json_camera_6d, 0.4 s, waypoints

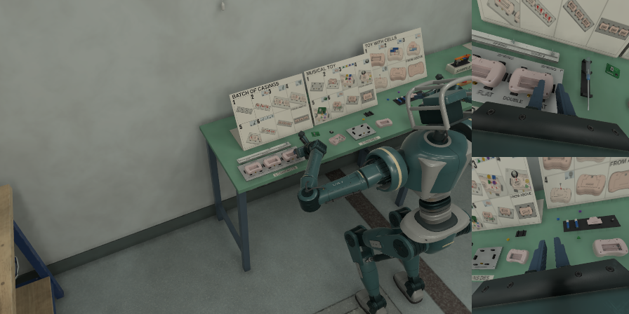R 960 -320 2116, -41 -5 91, 85 -39 36, 16. L 314 -29 2027, -29 6 95, 90 -33 29, 23. Base. Camera 2242, -6 -73 -68
{"right": {"position": [0.960, -0.320, 2.116], "rotation": [-0.335, -0.919, -0.207, 0.847, -0.390, 0.362], "gripper": 0.016}, "left": {"position": [0.314, -0.029, 2.027], "rotation": [-0.332, -0.942, -0.044, 0.897, -0.329, 0.294], "gripper": 0.023}, "base": [0.000, 0.000, 0.000]}

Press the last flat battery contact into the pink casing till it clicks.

{"right": {"position": [0.958, -0.321, 2.117], "rotation": [-0.336, -0.919, -0.205, 0.847, -0.390, 0.361], "gripper": 0.016}, "left": {"position": [0.310, -0.040, 2.016], "rotation": [-0.355, -0.935, -0.005, 0.899, -0.342, 0.274], "gripper": 0.022}, "base": [0.000, 0.000, 0.000]}
